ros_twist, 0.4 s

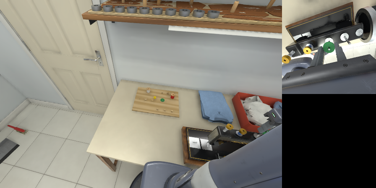R 330 -306 300, 0 0 -100, 4 -100 0, 33. Base. Camera 18 168 766, 65 13 -74, 20 -98 0

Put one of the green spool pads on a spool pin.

twist: {linear: {x: -0.001, y: 0.000, z: -0.073}, angular: {x: 0.00, y: 0.00, z: 0.00}}
gripper: {position: 0.026}
cmd_vel: {linear: {x: 0.000, y: 0.000}, angular: {z: 0.000}}
